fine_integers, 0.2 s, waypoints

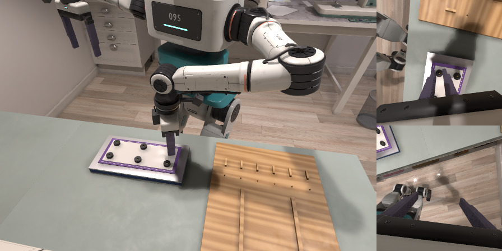R 299 -329 230, 0 0 -100, 0 -100 0, 128. L 399 157 47, -1 0 -100, 73 69 -1, 21. Base. Camera 766 479 587, -61 -42 -67, -57 82 0
29916,-32941,22950,-31408,24,-5,12800,39949,15734,4678,-12437,-28808,64,2066,0,0,0

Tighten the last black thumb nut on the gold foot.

29937,-32952,22961,-31407,22,-5,12800,39949,15732,4682,-15000,-27559,54,3566,-20,-2,0
